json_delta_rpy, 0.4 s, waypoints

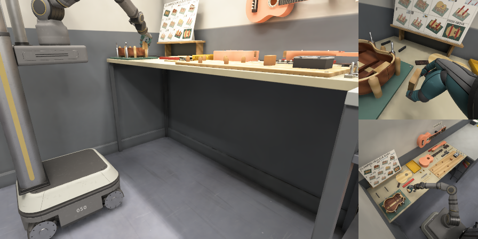R 600 87 891, 0 55 -84, 100 0 0, 23, tips 13 15 104, 12 63 105, 5 38 53. Base. Camera -144 -1209 877, 59 74 -32, 78 -62 -1

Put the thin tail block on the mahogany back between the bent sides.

{"arm": {"position": {"x": 11.7, "y": 181.6, "z": 29.4}, "rotation": {"roll": 0.3, "pitch": -0.4, "yaw": 0.0}, "grip": 0.10, "thumb": {"thumb_x": 0.2, "thumb_y": 11.6, "thumb_z": -1.8}, "index": {"index_x": 1.1, "index_y": -10.7, "index_z": -1.9}, "middle": {"middle_x": 0.0, "middle_y": 0.1, "middle_z": 0.0}}, "base": {"forward": -0.1, "left": 0.0, "turn_left": 0.0}}
